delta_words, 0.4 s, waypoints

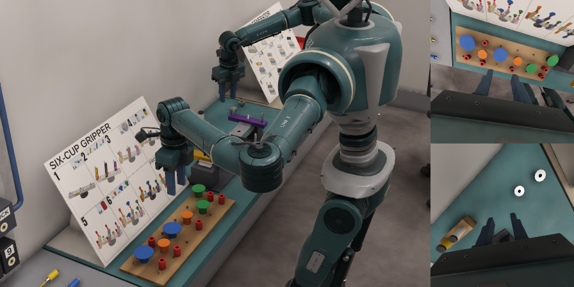R 40 928 1915, -3 100 6, 82 -1 57, 35. L -101 856 1257, 1 100 0, 45 0 90, 40. Base. Camera 1027, 0 50 86, 100 0 0

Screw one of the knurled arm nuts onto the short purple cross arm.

R right 23 down 41 away 62 tipnear 3 ccw 26 tipright 3 open 4 L right 0 tipaway 0
